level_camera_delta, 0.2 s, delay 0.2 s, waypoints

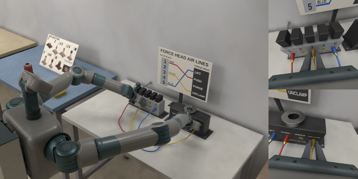R 401 1205 1575, 45 70 56, 78 0 -63, 17. L 69 1204 1850, 44 73 52, 76 0 -65, 17. Base. Camera 1273, 0 51 86, 100 -1 0

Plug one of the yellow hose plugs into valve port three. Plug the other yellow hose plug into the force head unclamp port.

R499501500500500500519 L499499500500500500519
